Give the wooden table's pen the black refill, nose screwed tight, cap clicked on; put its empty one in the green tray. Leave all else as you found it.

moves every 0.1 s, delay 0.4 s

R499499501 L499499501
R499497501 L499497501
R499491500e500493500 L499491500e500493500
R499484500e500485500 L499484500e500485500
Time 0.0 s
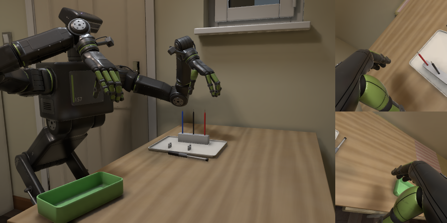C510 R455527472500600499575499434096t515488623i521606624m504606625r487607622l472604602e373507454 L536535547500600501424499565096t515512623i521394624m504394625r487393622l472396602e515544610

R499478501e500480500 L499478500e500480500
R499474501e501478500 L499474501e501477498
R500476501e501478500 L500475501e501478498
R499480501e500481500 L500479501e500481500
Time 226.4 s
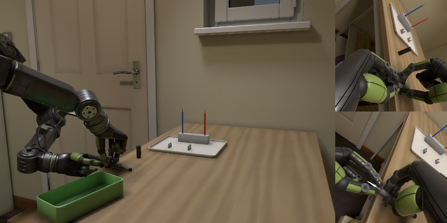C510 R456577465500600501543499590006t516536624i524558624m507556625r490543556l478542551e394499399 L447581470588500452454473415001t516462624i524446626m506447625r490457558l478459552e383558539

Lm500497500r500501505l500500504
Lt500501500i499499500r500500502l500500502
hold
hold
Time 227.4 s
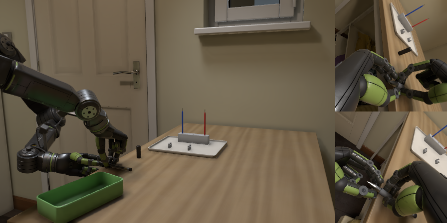C510 R456577465500600501543499590006t516536624i524558624m507556625r490543556l478542551e394499399 L447581470588500452454469416016t515469625i523438625m506437625r490460566l479461560e382558541

L501499501457501524500t500499500i500501500m500501500
L501500500457501524500t500494499i500502500m500502499r500500499l500500499
L501500500456501524500t500497500i500503500m500503500r499500500l500499500
L503500499456501524500t500496499i500501500m500502500r500500499l500500499
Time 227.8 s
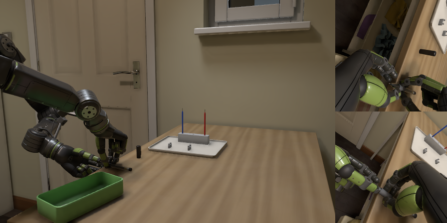C510 R456577465500600501543499590006t516536624i524558624m507556625r490543556l478542551e394499399 L446581471587500451477412458020t515471625i523436625m506435625r490460566l479461560e379556553

L504500498460502522500t500501500i500501500r500500501l500500501
L504500499475501514500
hold
L501501499499501500500
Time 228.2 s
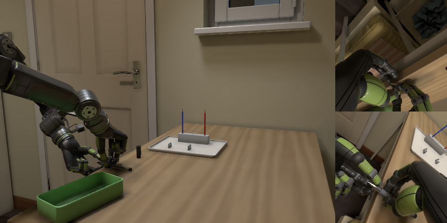C510 R456577465500600500543499590006t516536624i524558624m507556625r490543556l478542551e394499399 L446581471587500452513404523014t515467624i523438625m506438625r490460566l478461559e377550565

L500500499
hold
Lt500496500i500504500m500505500
hold
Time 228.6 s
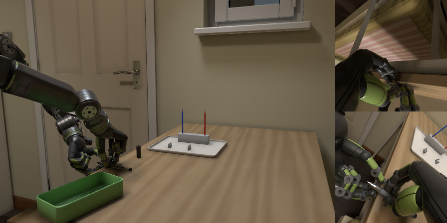C510 R456577465500600500543499590006t516536624i524558624m507556625r490543556l478542551e394499399 L448581471587501451529419551014t515468624i523438625m506438625r490460566l478461560e377547568

Li500505500m500505500
Lt500496500i500505500m500500499
Li500505500m500499499
Lt500501500i500505500
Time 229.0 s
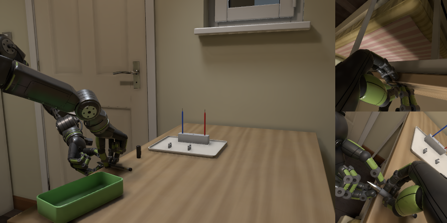C510 R456577465500600500543499590006t516536624i524558624m507556625r490543556l478542551e394499399 L448581471587500451529419551011t515466624i523440625m506440625r490460567l478461560e377547569

Lt500499500i500501500m500502500r500500499l501500499
Lt500495498i500501499m500504499r500500498l501500498
Lt501493498i499501499r500500497l501500497
Lt500496499i500500499m500502499r500500497
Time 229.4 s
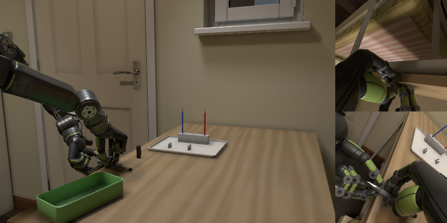C510 R456577465500600500543499590006t516536624i524558624m507556625r490543556l478542551e394499399 L448581471587500451528419551005t515463624i524446625m506441625r490460567l478461560e377547569

Lm500503499r500500497l500500497
Lr500500497
Lr500499498l500499498
L500500499503500499500
L500500499516500492500e498508491
L500499499529499484500
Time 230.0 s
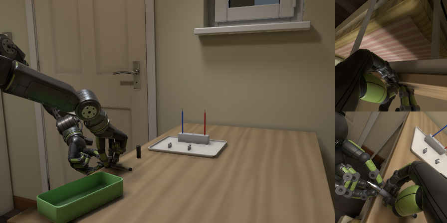C510 R456577465500600500543499590006t516536624i524558624m507556625r490543556l478542551e394499399 L448581471587500451529419551003t516462624i523448624m506441625r490460562l479461556e377547569

L499499499535499480500
L499499498537499479500
L499500498537499480500t499494498i500501500r500499499
L499500497534499482500t499493498m500502499r500499498l500499499
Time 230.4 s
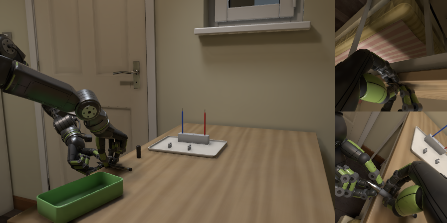C510 R456577465500600500543499590006t516536624i524558624m507556625r490543556l478542551e394499399 L448581471587500450521409537003t516462624i523448624m506442625r490459561l479460555e377548567

L499500498522499488500t498492497i499502500l500499498
Lt498492497m500503499r500499497
Ll500499498
Lr500499498l500499498
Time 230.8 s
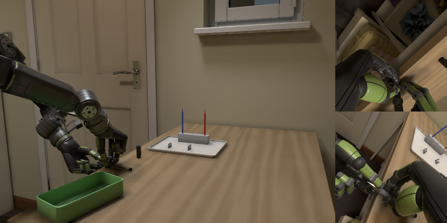C510 R456577465501600500543499590006t516536624i524557624m507556625r490543556l478542551e394499399 L448581471587500451487403478002t517462624i523448624m506443625r490458560l479460554e380554555

L499501499503500499500t497493498r499499498
L499502499516500492500
L499502498529500484500t496494498
L499502498535500481500
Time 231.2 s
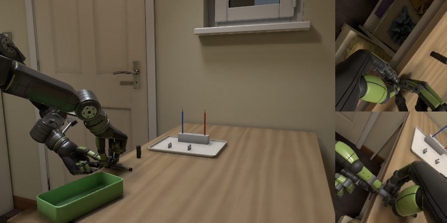C510 R456577465501600500543499590006t516536624i524557624m507556625r490543556l478542551e394499399 L447580470587499451483406471000t517461624i523449624m506443625r490458558l478459552e380555553

L499502498537499480500
L499503498538499480500m500502499
L499503499535499481500t496492497
L499502499522500488500
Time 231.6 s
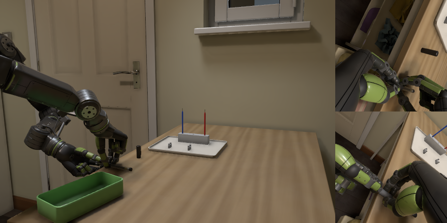C510 R456577465501600500543499590006t516536624i524557624m507556625r490543556l478542551e394499399 L447580470587499450465427441001t517462624i523449624m506443625r489457556l478458551e382556547

hold
hold
Lt499493498i499505498
Lt501495499i499504499m500501500
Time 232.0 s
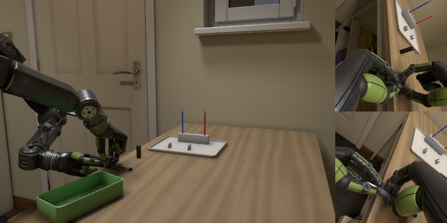C510 R456577465501600501543499590006t516536624i524557624m507556625r490543556l478542551e394499399 L447581470587499451453470417002t516462624i523447625m506444625r489457556l478458551e384557541

Lt501498500i500501500
Lt501501500i500499500m500499500
Lt500503500i500497500m500497500
Lt500505500i500495500m500494500
Lt501508500i500489500m500493500r500502503l501502503
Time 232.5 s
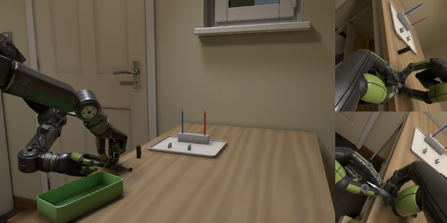C510 R456577465501600501543499590006t516536624i524557624m507556625r490543556l478542551e394499399 L447581470587499451452473416003t513462624i523446625m506444625r489457556l478458551e384557540

Lt501505500i500490499r500501503l500501503
Lt501503500i500495499r500502507l501502505
Lr500500504l500501503
Lt501500500i500502500r500500504
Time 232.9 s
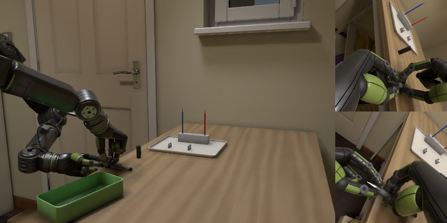C510 R456577465500600501543499590006t516536624i524557624m507556625r490543556l478542551e394499399 L447581470587500450452473416011t513466624i524442626m506439625r489457556l478458551e384557540

Lr500500502l500500502
Lr500500502
Lr500500502
Ll501500502
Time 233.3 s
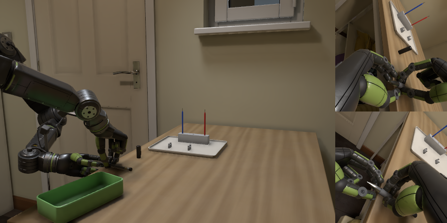C510 R456577465500600501543499590006t516536624i524557624m507556625r490543556l478542551e394499399 L447581470587500450452473416021t514470624i524434625m506436625r490459562l478460556e384557540

Lr500501501
L499500501t500502500i500498500m500498500
L494500503
L489499506500500501500t500502500
L486498509499502504500
L487496511498504508500
L493493509497507515500
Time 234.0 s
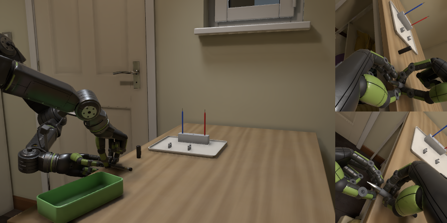C510 R456577465500600501543499590006t516536624i524557624m507556625r490543556l478542551e394499399 L447581470587500450452473416020t515471624i524436625m506435625r490460566l479461559e384557540

L500492506495511521500
L504490505494513523500
L504490504494513524500e522467531
L503490503495513524500e530458529
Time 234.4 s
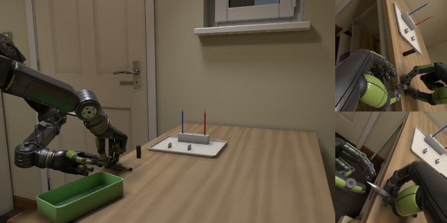C510 R456577465500600501543499590006t516536624i524557624m507556625r490543556l478542551e394499399 L442581474585504448452469418024t515473624i524434625m506434625r490460566l479461559e382557547

L504491503495513524500e529452527
L504492504495513524500e525449525
L504492504496513523500e520451521
L503493504497510518500e514460515
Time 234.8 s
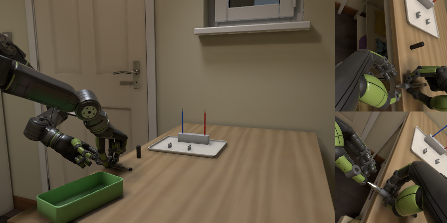C510 R456577465501600500543499590006t516536624i524557624m507556625r490543556l478542551e394499399 L441578476570526433453446430024t515473624i524434625m506434625r490460566l479461559e388546561

L503495503498506512500e511469508
L502498501499503507500e507483503
hold
L500500499500501500500
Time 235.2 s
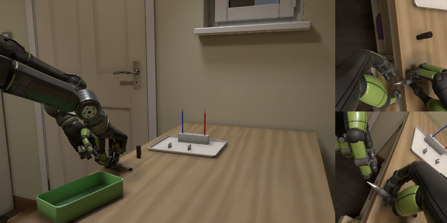C510 R456577465500600500543499590006t516536624i524557624m507556625r490543556l478542551e394499399 L442574477541542419466425444024t515473624i524434625m506434625r490460566l479461559e400522572

hold
hold
Li500499500
Lt500504501i500494502m499504498
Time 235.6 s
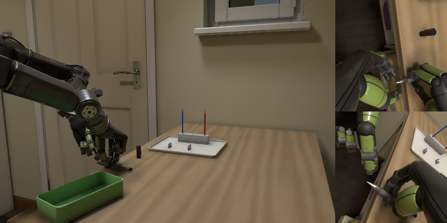C510 R456577465500600500543499590006t516536624i524557624m507556625r490543556l478542551e394499399 L442573478534543417471421447024t515473624i524434625m506434625r490460566l479461559e402517573

Lt500516502i498481503m499516486
Lt500529501i497470501m499521470
Lt500533498i494470497m500517459
Lt500525497i494479496m501507466
Li495490497m501502483
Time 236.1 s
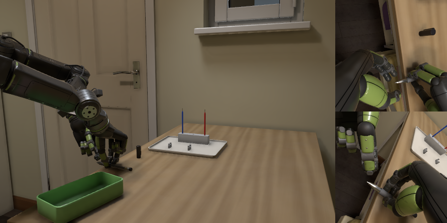C510 R456577465500600500543500590006t516536624i524557624m507556625r490543556l478542551e394499399 L442573478534543417470421447027t515475625i524430626m506436624r490460566l479461559e402517573

Lm501501494
Lm500500497
Lt500490501i499505501
Lt500483502i499511502
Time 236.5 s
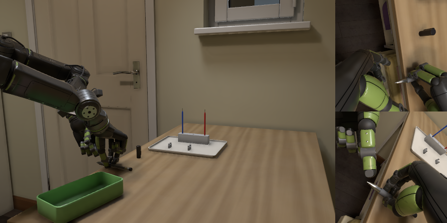C510 R456577465500600500543500590006t516536624i524557624m507556625r490543556l478542551e394499399 L442573478534543417470421447068t515509624i517396624m506457579r490460566l479461559e402517573

Lt500484501i499516501e503495499
L500500499t500487500i500513500
Lt500488500i500511500
Lt500486500i500512500
Lt500487500i500512500
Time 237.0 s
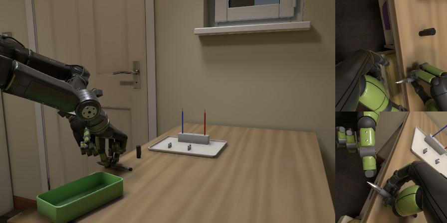C510 R456577465500600500543500590006t516536624i524557624m507556625r490543556l478542551e394499399 L442573478534543417470421447055t515500624i515403625m506457575r490460566l479461559e402517573

Lt500490500i500512500
Lt500492500i500512500
Lt500501500i500503500
Lt501495499i501508499m500500498r500500498l500500498
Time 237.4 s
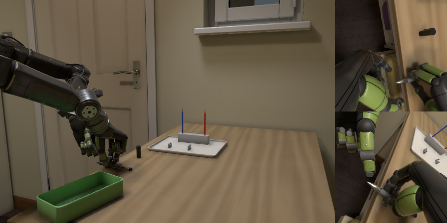C510 R456577465500600500543499590006t516536624i524557624m507556625r490543556l478542551e394499399 L442574478534543417470421447035t515486625i515417626m506457575r490460566l479461559e402516573

Lt501500500i500502500m500499500r500500501l500501500
Lt501495499i501507499m500500499r500500499l500500499
Lt500498500i500501500m500500501r500500501l500500501
Lt500497499i500503499
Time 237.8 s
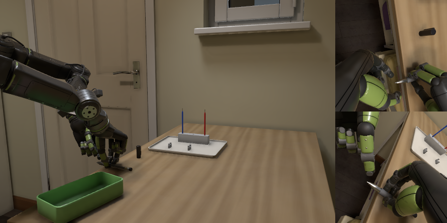C510 R456577465500600500543499590006t516536624i524557624m507556625r490543556l478542551e394499399 L442574478534543417470421447018t515476625i515430626m506457574r490460566l479461559e402516573

Lt499500501i499499501
Lt500498500i500503500
Lt501494499i501507499m500500497r500500497l501500498
L501500498t500501500i500499500m500499500r500500501l501500500e503497498
L502501498t499502500m500500501r500500501e505495497
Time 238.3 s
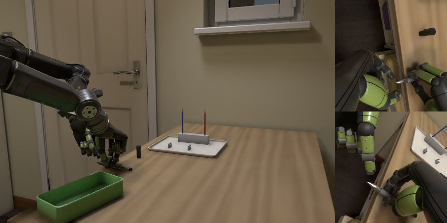C510 R456577465500600500543499590006t516536624i524557624m507556625r490543556l478542551e394499399 L442574478534543417470421447012t515472624i515435625m506457574r490460566l478461559e402516573

L503501497m500500502e505495497
L503501497e505496496
L503500497e505496496
L503501497e505496496
L504501497e505496495
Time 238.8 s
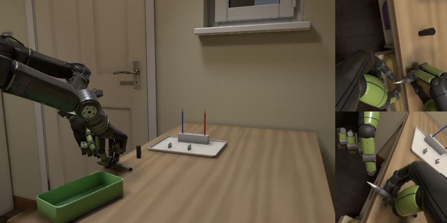C510 R456577465500600500543499590006t516536624i524557624m507556625r490543556l478542551e394499399 L443574477534543417470421447011t515471624i516436625m506456574r490460566l479461559e403515572

L504502497e505496495
L504502496e505496495
L504502496e505497495
L504501496e505497495
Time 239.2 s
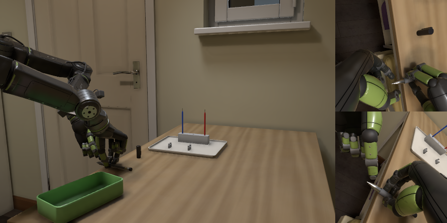C510 R456577465500600500543500590006t516536624i524557624m507556625r490543556l478542551e394499399 L444574476534543417470421447012t515472624i515434625m506457574r490460566l479461559e405513571

L504501497e505496495
L505501497e505495495
L504502497e505496495
L503501497e505496494
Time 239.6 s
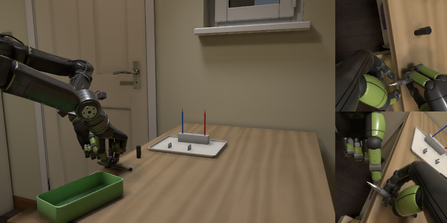C510 R456577465500600500543499590006t516536624i524557624m507556625r490543556l478542551e394499399 L446575475534543417470421447012t515473624i515434625m506457574r490460566l479461559e408512568

L502501497e505495495
L503500497e505495494
L502501498e504496495
L501500499e503495497
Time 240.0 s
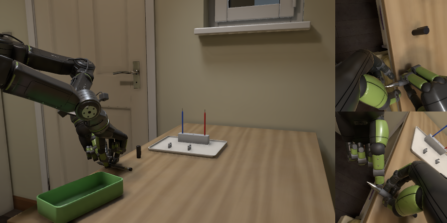C510 R456577465500600500543499590006t516536624i524557624m507556625r490543556l478542551e394499399 L448576474534543417470421447012t515473624i515434625m506457574r490460566l479461559e410510566

L501500499e503495497
Li499498500e503496497
hold
L500500499
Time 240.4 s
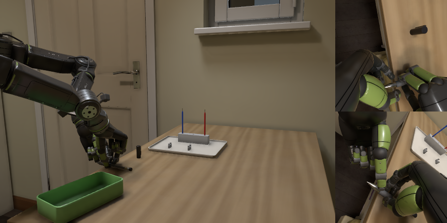C510 R456577465500600500543499590006t516536624i524557624m507556625r490543556l478542551e394499399 L449577473535543417470421447012t515473624i516435625m506457574r490460566l479461559e412508564

Li499496501
hold
Lt501496501i500501501
L499502498t500497500i500502500m500500499
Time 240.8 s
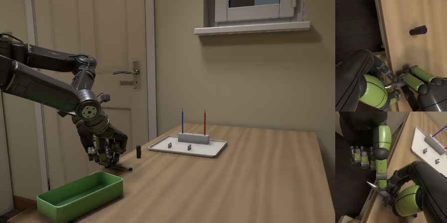C510 R456577465500600500543499590006t516536624i524557624m507556625r490543556l478542551e394499399 L450577473535543417470421447012t515473624i515436625m506457574r490460566l479461559e413506564

L499504498t501492498i501507498m500500497r500500497l500500498
L499504498t501491498i501509498
L498503498m500500497r500500497l501500497
Lm500500497r500500497l501499497
Lt499506502i499493502m500500502r500500502l500500502
Li499491502m500500502r500500502l500500502
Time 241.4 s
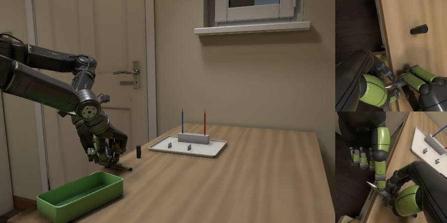C510 R456577465500600500543499590006t516536624i524557624m507556625r490543556l478542551e394499399 L449578473535543417470421447006t515469624i516439625m506457573r490460565l479461559e413507563

Li498491502
Lt500496500i500501501m500500502r500500502l500500502
Lt500494500
Lt500494500i501505500
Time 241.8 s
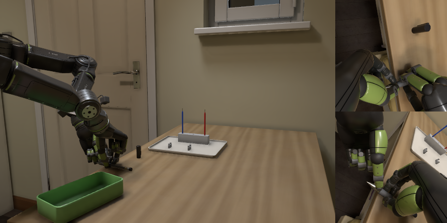C510 R456577465500600500543500590006t516536624i524557624m507556625r490543556l478542551e394499399 L449579472534543417471421447000t516463623i516444624m506457570r490460562l479460556e413507563

Lt500495500i501506500
Lt499500500i501506500
Li501507499
Lt501486495i502515494m500500499r500500499l500500499
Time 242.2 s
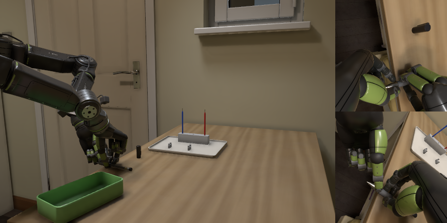C510 R456577465500600500543499590006t516536624i524557624m507556625r490543556l478542551e394499399 L449579472534543417471421447001t515464624i516441626m506457574r490460566l479461559e413507563

Lt501490497i501507497m500500498r500500498l500500498
Lt501490497i501505498m500500497
L499500498t500495499i501504499r500499498l501500498
Li501505498
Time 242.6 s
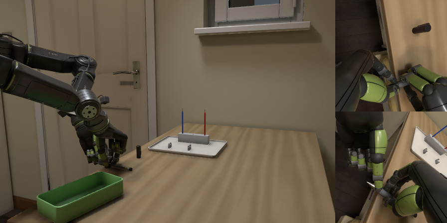C510 R456577465500600500543500590006t516536624i524557624m507556625r490543556l478542551e394499399 L449579472534543417471421447000t515463625i516445627m506457574r490460566l479461560e413507563

hold
Lt500494498
L499501498
L498502497
